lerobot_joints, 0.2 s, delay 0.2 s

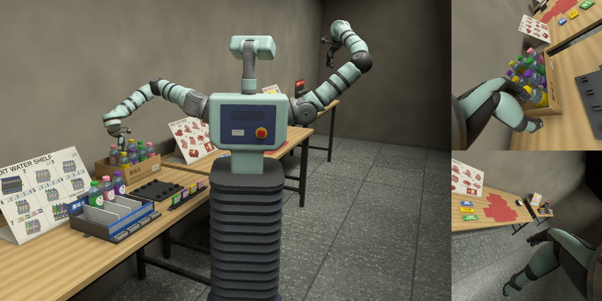R joints 7 130 23 86 152 -94 42, 382 -409 612, 0 0 -100, 100 0 0, 81, tips 13 -10 103, 18 89 104, 3 90 105. L joints 91 60 130 103 -36 -106 -105, 163 635 203, -1 0 -100, -99 -15 1, 45, tips 12 -10 104, 18 -68 105, 3 -68 105. Torso joints 375. Base. Camera -1565 -8 759, 95 6 -30, 7 -100 0
{"right_j1.pos": 6.7, "right_j2.pos": 129.7, "right_j3.pos": 22.7, "right_j4.pos": 86.2, "right_j5.pos": 151.8, "right_j6.pos": -94.1, "right_j7.pos": 41.5, "right_grip.pos": 100, "right_thumb_x.pos": 12.6, "right_thumb_y.pos": -10.4, "right_thumb_z.pos": 103.3, "right_index_x.pos": 17.8, "right_index_y.pos": 89.0, "right_index_z.pos": 104.3, "right_middle_x.pos": 3.4, "right_middle_y.pos": 89.6, "right_middle_z.pos": 105.3, "left_j1.pos": 91.5, "left_j2.pos": 60.4, "left_j3.pos": 129.8, "left_j4.pos": 103.5, "left_j5.pos": -36.1, "left_j6.pos": -106.2, "left_j7.pos": -105.3, "left_grip.pos": 55, "left_thumb_x.pos": 12.4, "left_thumb_y.pos": -10.5, "left_thumb_z.pos": 104.3, "left_index_x.pos": 17.6, "left_index_y.pos": -67.6, "left_index_z.pos": 105.1, "left_middle_x.pos": 3.0, "left_middle_y.pos": -67.7, "left_middle_z.pos": 105.3, "t1.pos": 374.9, "forward.pos": 0.0, "left.pos": 0.0, "turn_left.pos": 0.0}

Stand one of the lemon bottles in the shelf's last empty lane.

{"right_j1.pos": 6.8, "right_j2.pos": 129.6, "right_j3.pos": 22.7, "right_j4.pos": 86.2, "right_j5.pos": 151.8, "right_j6.pos": -94.2, "right_j7.pos": 41.6, "right_grip.pos": 100, "right_thumb_x.pos": 12.6, "right_thumb_y.pos": -10.3, "right_thumb_z.pos": 103.3, "right_index_x.pos": 17.8, "right_index_y.pos": 89.0, "right_index_z.pos": 104.3, "right_middle_x.pos": 3.4, "right_middle_y.pos": 89.6, "right_middle_z.pos": 105.3, "left_j1.pos": 87.5, "left_j2.pos": 57.1, "left_j3.pos": 134.3, "left_j4.pos": 87.0, "left_j5.pos": -39.2, "left_j6.pos": -105.2, "left_j7.pos": -101.8, "left_grip.pos": 55, "left_thumb_x.pos": 12.4, "left_thumb_y.pos": -10.5, "left_thumb_z.pos": 104.3, "left_index_x.pos": 17.6, "left_index_y.pos": -68.0, "left_index_z.pos": 105.1, "left_middle_x.pos": 3.1, "left_middle_y.pos": -68.2, "left_middle_z.pos": 105.0, "t1.pos": 374.9, "forward.pos": 0.0, "left.pos": 0.1, "turn_left.pos": 0.0}
